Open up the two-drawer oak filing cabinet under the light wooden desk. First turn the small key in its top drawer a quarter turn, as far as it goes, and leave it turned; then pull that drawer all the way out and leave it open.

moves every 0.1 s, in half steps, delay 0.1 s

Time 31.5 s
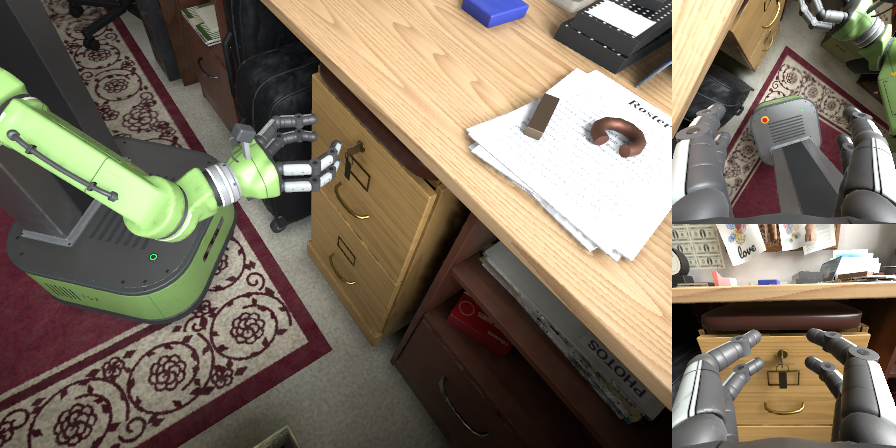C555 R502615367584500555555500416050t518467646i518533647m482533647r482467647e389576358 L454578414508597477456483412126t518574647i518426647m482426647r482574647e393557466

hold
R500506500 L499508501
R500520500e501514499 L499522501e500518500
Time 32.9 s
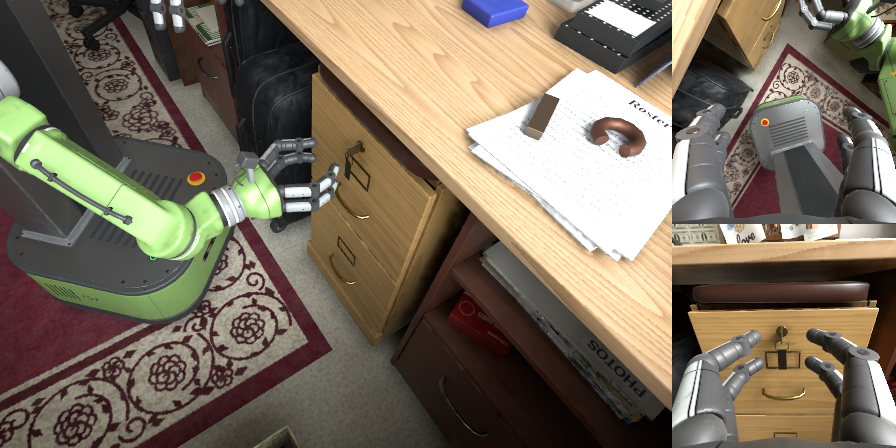C555 R502627366584500555555500416050t518467646i518533647m482533647r482467647e389588358 L454590414508597477456483412126t518574647i518426647m482426647r482574647e393569466

R512498513t500504500i500495500m500495500r500505500
R522494521t500504500i500495500m500495500r500505500
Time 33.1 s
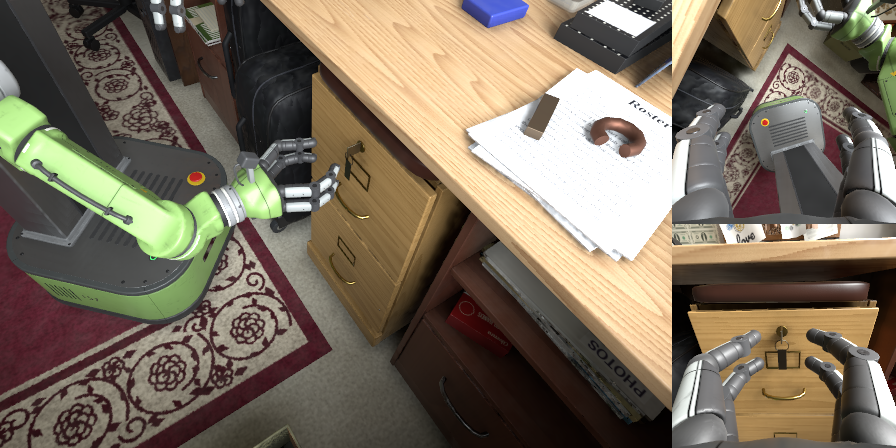C555 R503627367584500555555500416049t518468646i518533647m482533647r482467647e390588358 L454590414508597477456483412126t518574647i518426647m482426647r482574647e393569466

R530492526500502500500t500504500i500495500m500495500r500505500
R533490529t500504500i500495500m500495500r500505500
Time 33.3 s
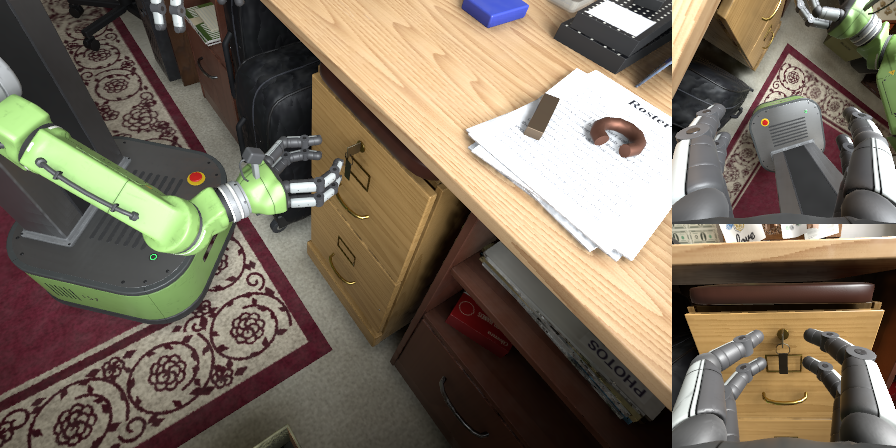C555 R505627369584500555555500416043t518471646i518529647m482529647r482471647e390588358 L454590414508597477456483412126t518574647i518426647m482426647r482574647e393569466

R532492528500502500500t500504500i500495500m500495500r500505500
R528496521t500504500i500495500m500495500r500505500
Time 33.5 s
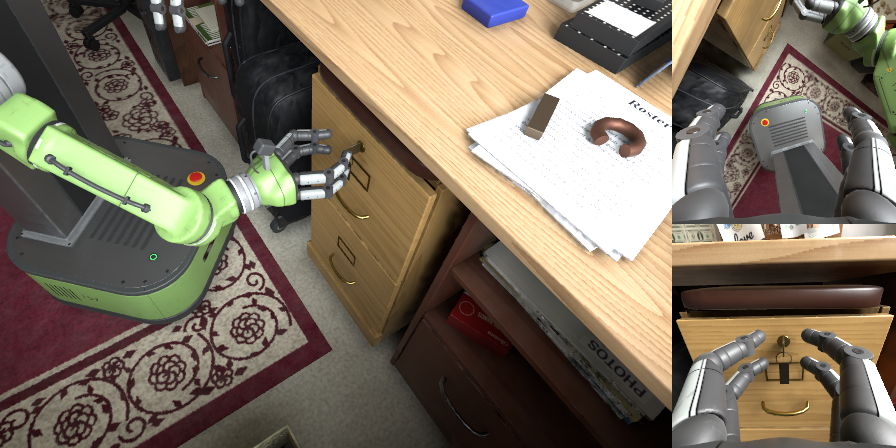C555 R509626372584500554554500416038t518473646i518527647m482527647r482473647e392588358 L454590414508597477456483412126t518574647i518426647m482426647r482574647e393569466

R524500516t500504500i500495500m500495500r500505500
R517502512t500504500i500495500m500495500r500505500
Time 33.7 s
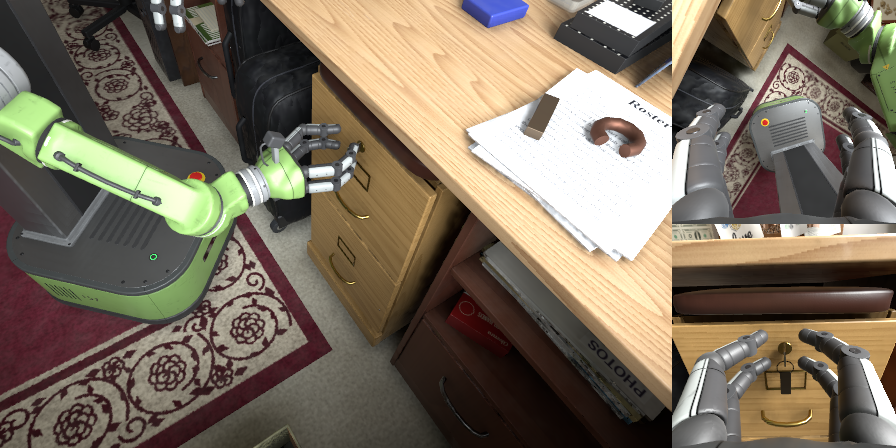C555 R512625374584500554554500416032t518476646i518524647m482524647r482476647e394588358 L454590414508597477456483412126t518574647i518426647m482426647r482574647e393569466

R510502507t500504500i500495500m500495500r500505500
R506500503t500504500i500495500m500495500r500505500
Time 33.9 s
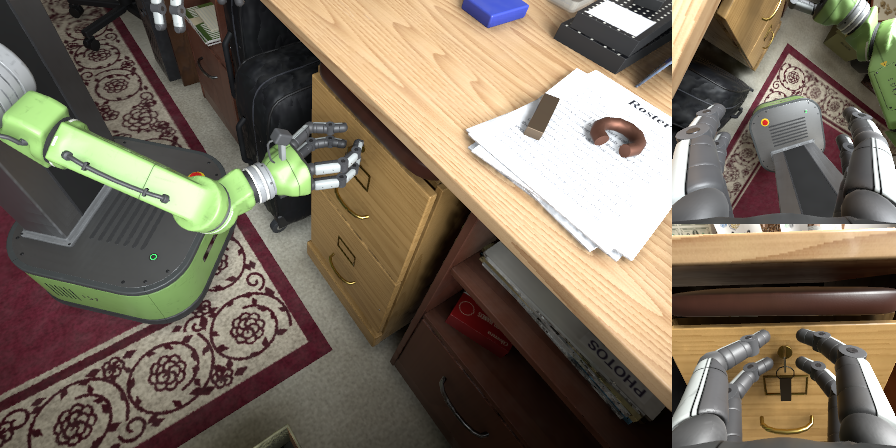C555 R514625376584500554554500416027t518478646i518521647m482521647r482479647e396588357 L454590414508597477456483412126t518574647i518426647m482426647r482574647e393569466

R503502503t500504500i500495500m500495500r500505500
Rt500504500i500495500m500495500r500505500
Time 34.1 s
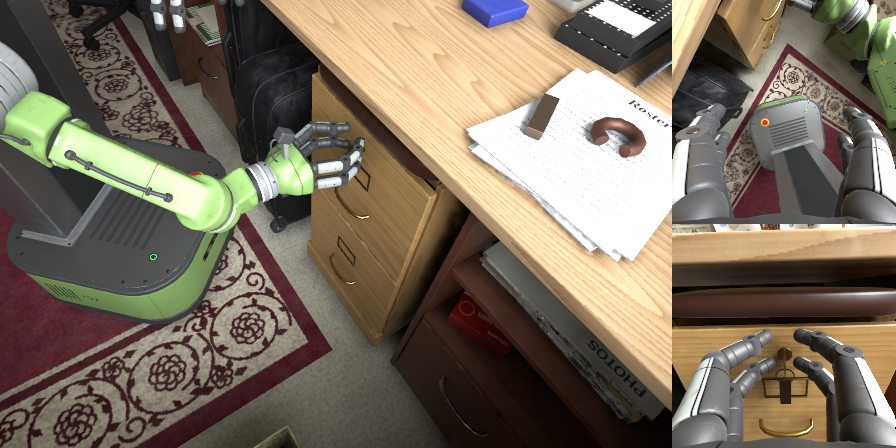C555 R515625376584500554554500416021t518481646i518518647m482518647r482482647e396588357 L454590414508597477456483412126t518574647i518426647m482426647r482574647e393569466

Rt500504500i500495500m500495500r500505500
R500502500501500501500t500504500i500495500m500495500r500505500
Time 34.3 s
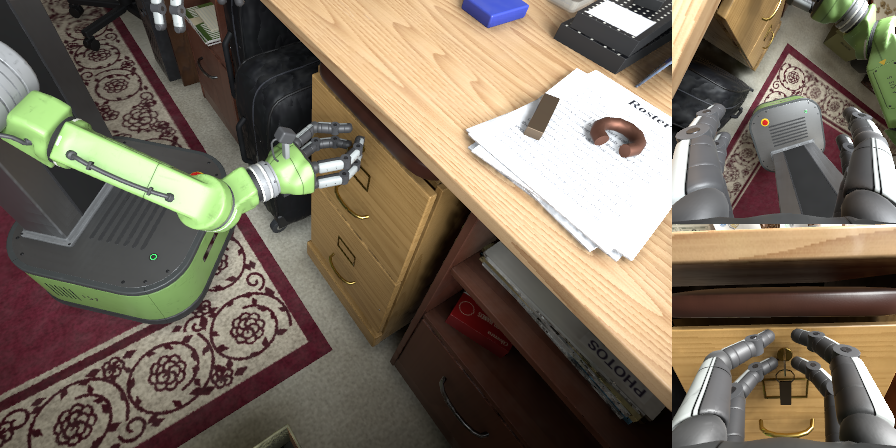C555 R515625376584500554554500416016t518483646i518515647m482515647r482485647e396588357 L454590414508597477456483412126t518574647i518426647m482426647r482574647e393569466

R500502500506500503500t500504500i500495500m500495500r500505500
R501500499512500507500t500504500i500495500m500495500r500505500
